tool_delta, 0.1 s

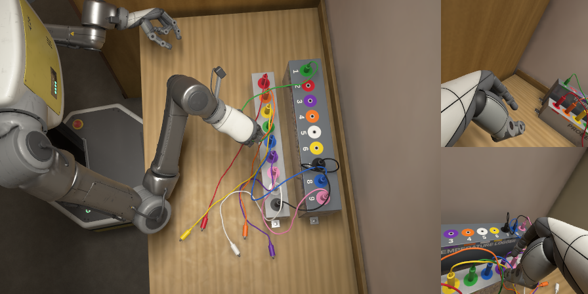R 78 1208 351, 28 95 13, 77 -14 -63, 13, tips 15 30 134, 16 71 136, 7 47 80, -11 44 71. L -151 1300 658, 66 50 -56, -65 0 -76, 12, tips 15 -30 134, 17 -71 135, 7 -47 80, -11 -44 71. Base. Camera 1460, -1 97 24, 100 1 0

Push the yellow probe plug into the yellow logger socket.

R444500503501484487499t500500500i500500500m500500500r500500500 L500500500500500500499t500499500i500500500m500500500r500500500 B500500500
